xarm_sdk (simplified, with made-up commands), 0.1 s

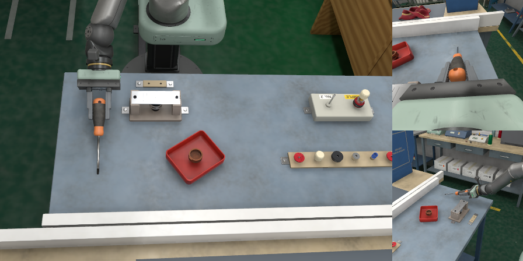R 611 -216 62, 90 0 -43, 0 -100 0, 33. Base. Camera 1269 -106 1067, -51 13 -85, 7 99 10
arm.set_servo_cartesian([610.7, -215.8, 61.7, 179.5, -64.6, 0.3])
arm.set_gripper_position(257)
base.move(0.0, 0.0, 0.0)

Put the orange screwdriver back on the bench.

arm.set_servo_cartesian([604.4, -216.1, 41.9, 179.5, -63.6, 0.1])
arm.set_gripper_position(177)
base.move(0.2, 0.0, 0.0)
